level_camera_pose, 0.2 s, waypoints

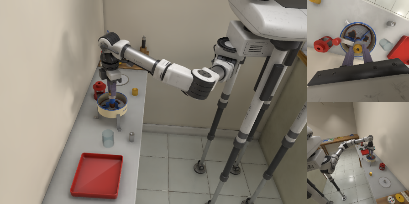R -131 638 844, 0 100 1, 49 0 -87, 25. Camera 801, 5 63 78, 100 -7 0
R467659461500600501549500413025

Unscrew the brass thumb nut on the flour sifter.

R467659461500600501563500423016
